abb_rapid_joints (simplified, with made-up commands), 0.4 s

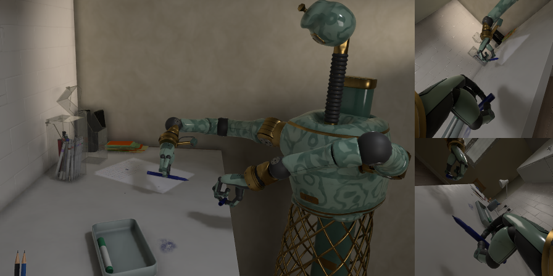R joints -47 77 -125 95 -56 -57 -52, 379 -358 66, 27 21 -94, 76 56 34, 1, tips 14 27 90, 16 44 92, 6 38 52. L joints 114 12 62 104 52 14 -118, 377 -124 67, 14 -31 -94, -31 89 -34, 2, tips 16 -28 90, 15 -46 92, 5 -38 53. Torso joints 518. Camera 1073 482 502, -69 -67 -27, -70 71 5
T_ROB_R: MoveAbsJ [-47.3,77.3,-124.5,95.2,-56.3,-57.4,-51.6], v10, fine, tool0;
T_ROB_R: g_MoveTo 1.1;
T_ROB_R: Set_thumb [13.7,27.3,90.4];
T_ROB_R: Set_index [15.7,44.2,92.3];
T_ROB_R: Set_middle [5.5,37.8,52.2];
T_ROB_L: MoveAbsJ [113.9,11.5,62.2,104.4,52.2,13.7,-118.2], v10, fine, tool0;
T_ROB_L: g_MoveTo 1.8;
T_ROB_L: Set_thumb [15.5,-27.8,90.2];
T_ROB_L: Set_index [15.5,-46.4,91.9];
T_ROB_L: Set_middle [5.4,-38.0,52.5];
Set_torso [517.6];

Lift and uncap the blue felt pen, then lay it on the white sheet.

T_ROB_R: MoveAbsJ [-49.4,66.6,-114.9,92.4,-68.6,-59.5,-44.0], v300, fine, tool0;
T_ROB_R: g_MoveTo 0.0;
T_ROB_R: Set_thumb [15.1,39.4,85.2];
T_ROB_R: Set_index [18.9,31.1,83.1];
T_ROB_R: Set_middle [5.5,37.8,52.1];
T_ROB_L: MoveAbsJ [105.3,8.5,72.6,105.1,41.8,39.5,-103.3], v150, fine, tool0;
T_ROB_L: g_MoveTo 0.0;
T_ROB_L: Set_thumb [16.9,-39.0,85.1];
T_ROB_L: Set_index [18.4,-34.5,84.0];
